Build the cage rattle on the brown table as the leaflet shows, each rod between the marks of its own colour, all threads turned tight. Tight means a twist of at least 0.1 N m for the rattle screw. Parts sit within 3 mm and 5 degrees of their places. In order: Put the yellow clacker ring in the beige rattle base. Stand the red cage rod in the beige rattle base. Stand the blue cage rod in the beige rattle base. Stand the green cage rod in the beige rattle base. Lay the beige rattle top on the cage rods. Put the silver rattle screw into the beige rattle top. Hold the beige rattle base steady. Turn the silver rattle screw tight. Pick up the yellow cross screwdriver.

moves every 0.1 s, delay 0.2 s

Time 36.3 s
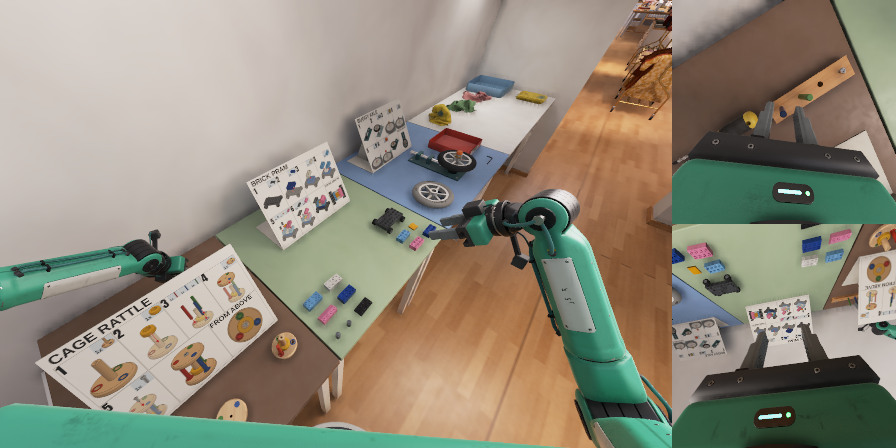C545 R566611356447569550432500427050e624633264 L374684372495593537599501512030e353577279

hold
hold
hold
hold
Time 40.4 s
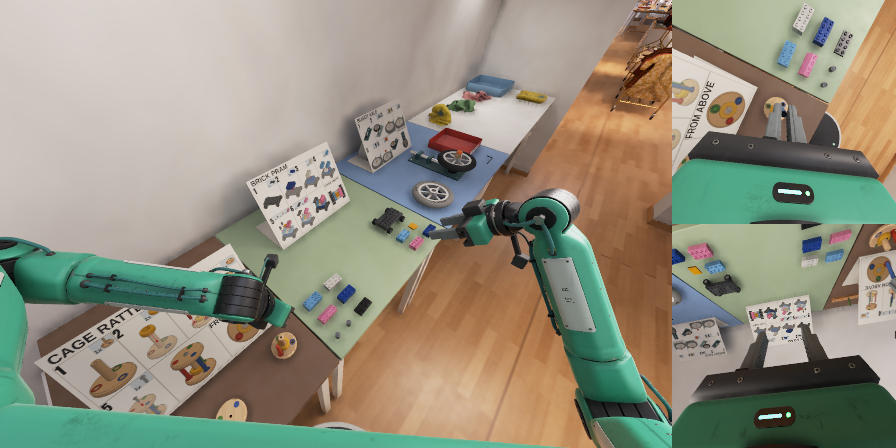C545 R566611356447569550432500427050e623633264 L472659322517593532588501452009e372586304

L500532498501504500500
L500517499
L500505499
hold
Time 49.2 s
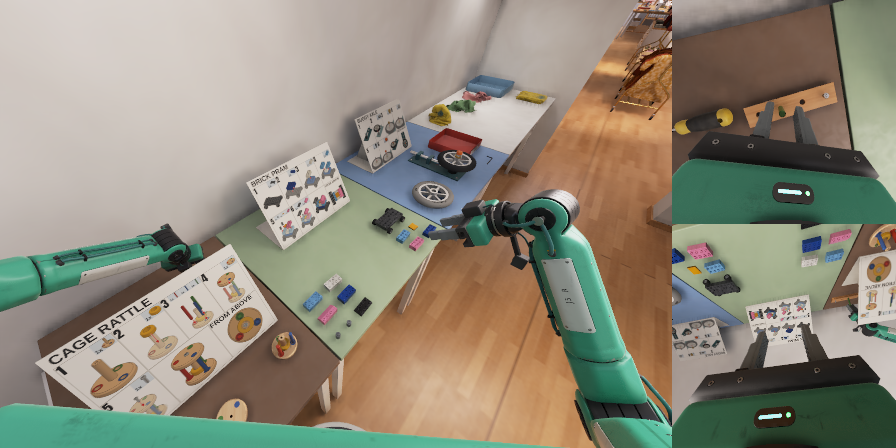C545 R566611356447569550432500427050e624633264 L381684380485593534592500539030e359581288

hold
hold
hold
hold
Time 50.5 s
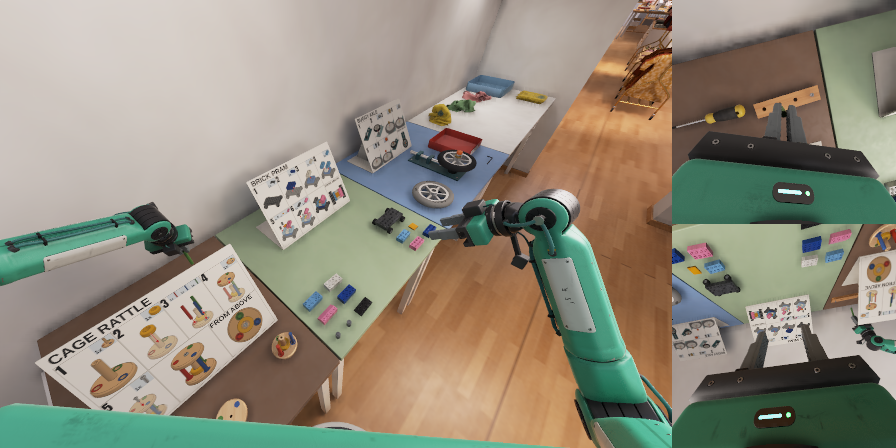C545 R566611356447569550432500427050e624633264 L381656380485593535592500538009e352569280

L506443496
L509445494500501500500
L512446491500501500500e497486495
L519450486499502500500
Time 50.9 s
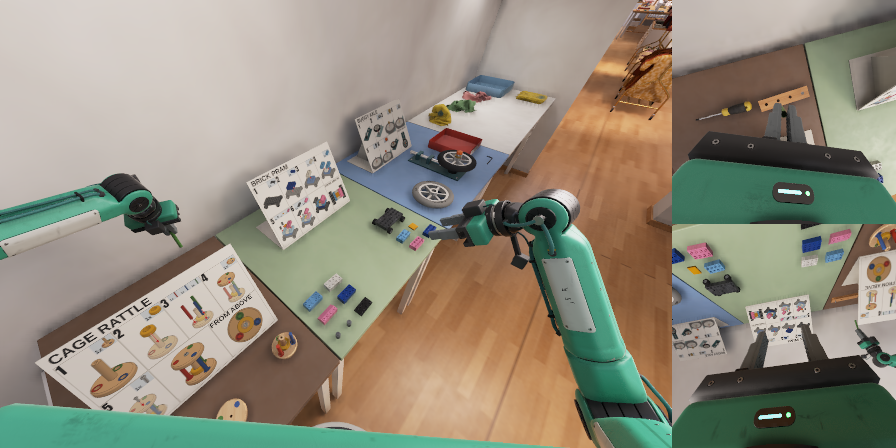C545 R566611356447569550432500427050e624633264 L383629378486592535593500537009e349563275

L526454482
L534465476500502500500
L540477472500502500500
L545488469
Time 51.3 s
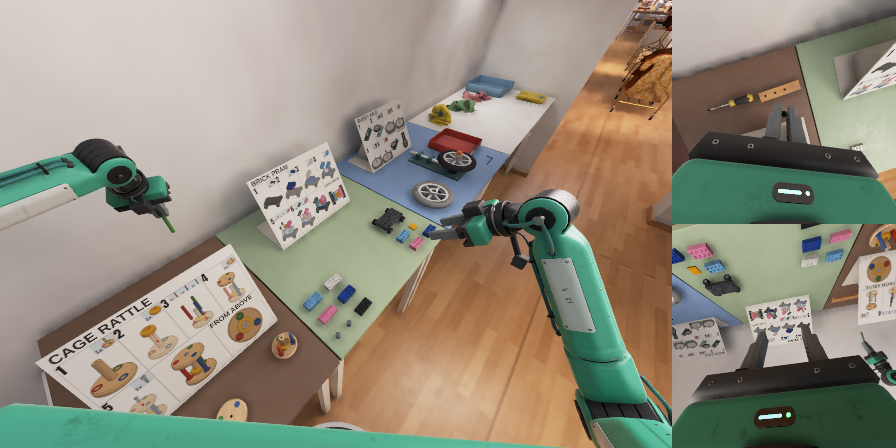C545 R566611356447569550432500427050e624633264 L391612373487593535594500535009e348559273

L546497468499502500500
L547504468
L547509468500502499500e506500516
L545514469e508500518
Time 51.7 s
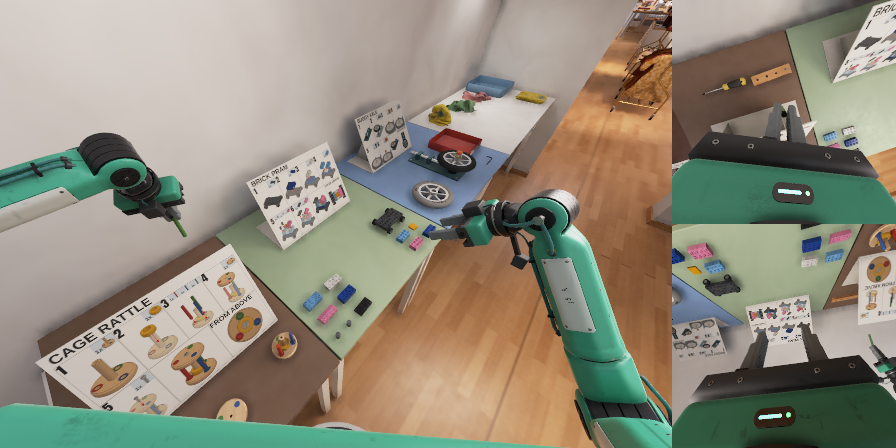C545 R566611356447569550432500427050e624633264 L410608359487593536595500533009e349559276

L545516469500501500500
L544519470499502500500
L543522470
L541525471500502499500
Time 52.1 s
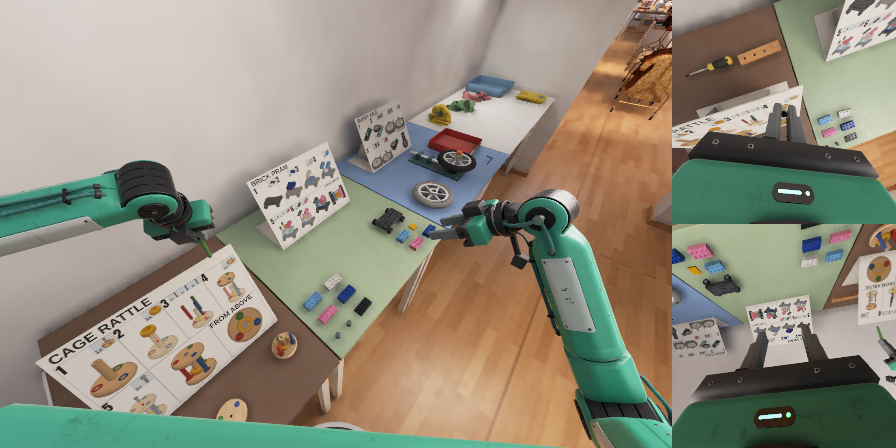C545 R566611356447569550432500427050e623633264 L429614346488592536595500531009e353560285

L539528472
L537532474500502500500
L535537476
L529542479500502500500e525525526
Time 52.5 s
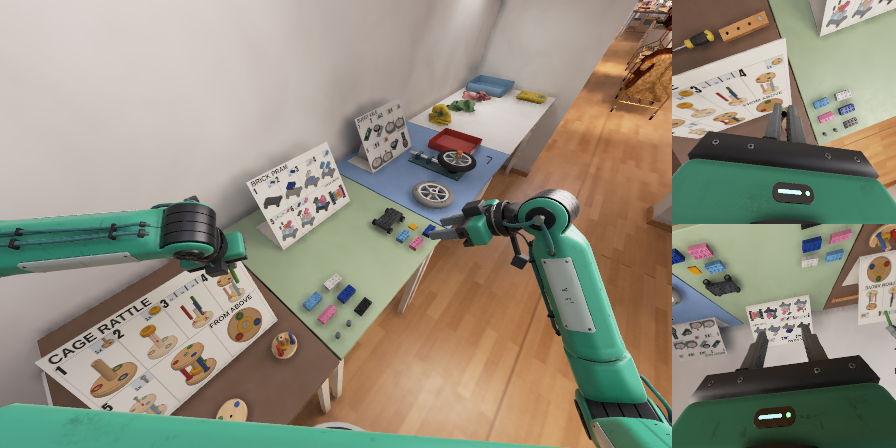C545 R566611356447569550432500427050e623633264 L446626334490593536596499528009e362568298

L524546482500502499500
L517549488500502499500
L511552491
L506553494500502500500
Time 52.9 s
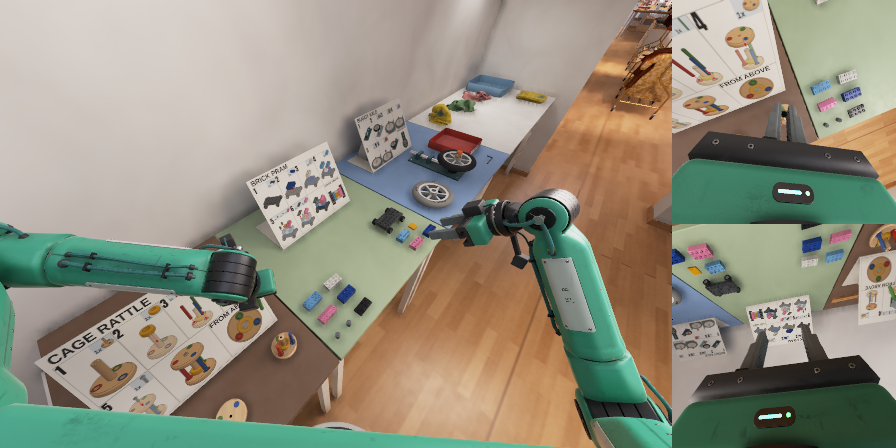C545 R566611356447569550432500427050e623633264 L458645326491593536597499525009e372580307

L503551497
L501542498
L500532498500501499500
L500517499
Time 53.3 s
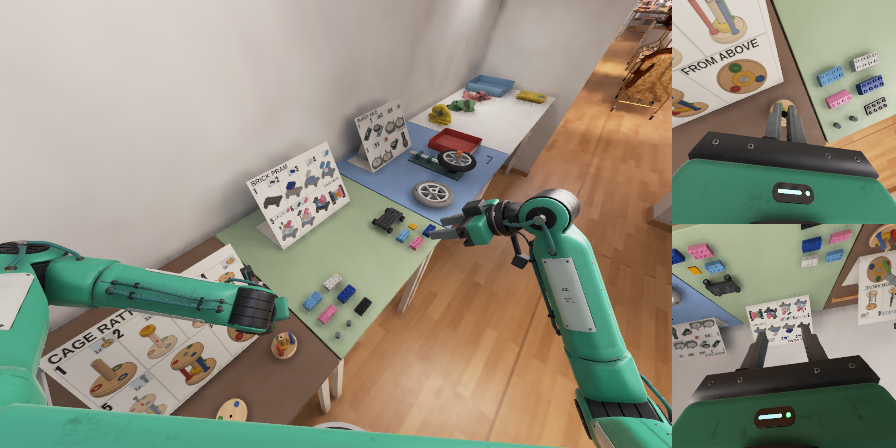C545 R566611356447569550432500427050e623633264 L461670324491593536597500523009e376591306

hold
hold
hold
hold
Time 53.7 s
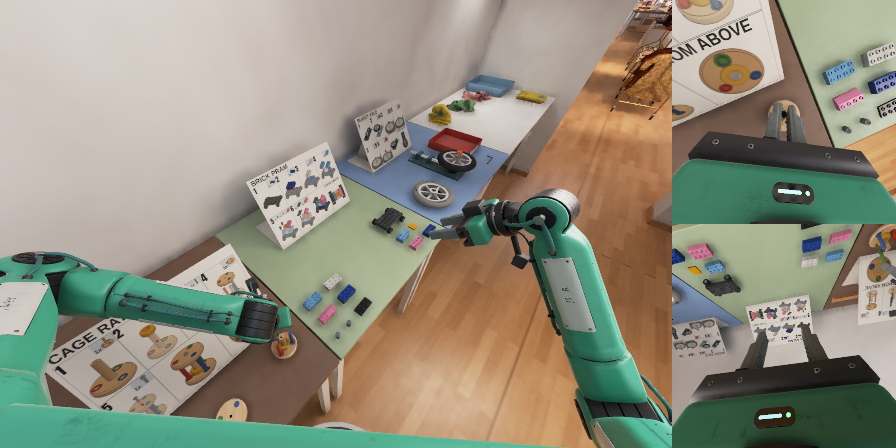C545 R566611356447569550432500427050e623633264 L461674324493593536597499523009e376593305

hold
L499499499
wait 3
L499504499
L499508499
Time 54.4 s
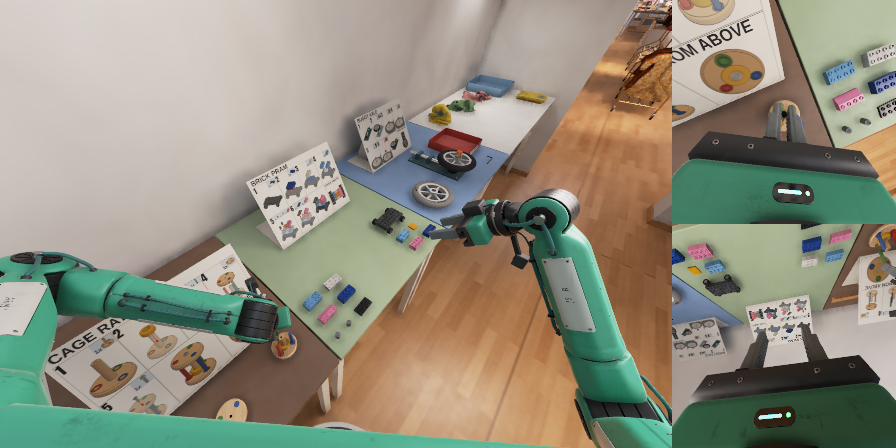C545 R566611356447569550432500427050e623633264 L461674324493593536597499523009e376593305

L499512499
L500513499
L500513499
L500512499
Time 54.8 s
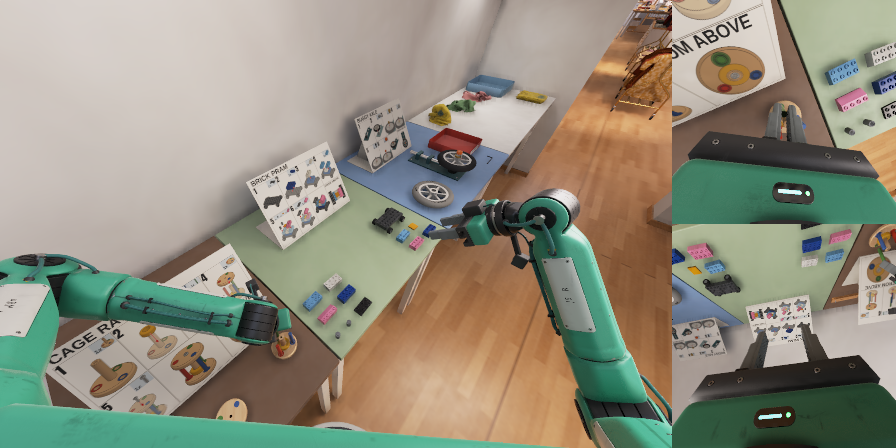C545 R566611356447569550432500427050e623633264 L460678324492593536597499523009e377596305

L500510499
L500507499
L500503499
hold
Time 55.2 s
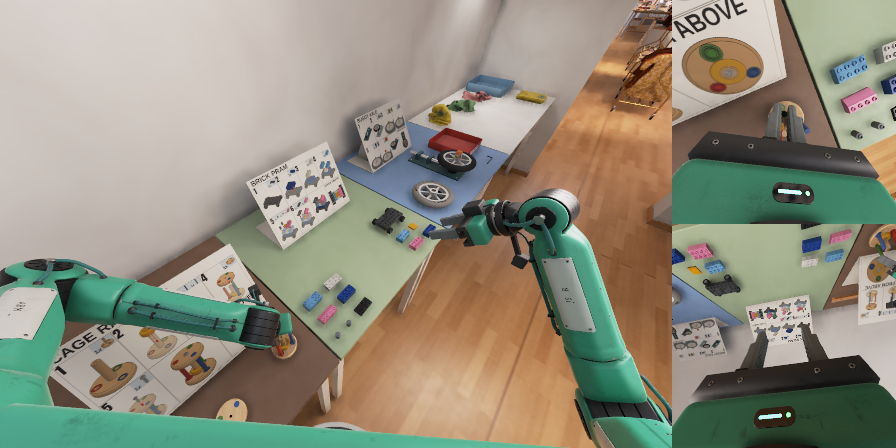C545 R566611356447569550432500427050e623633264 L460683324492593536597499523009e378598304

L500501499499500500500
hold
hold
L500501498500500500515
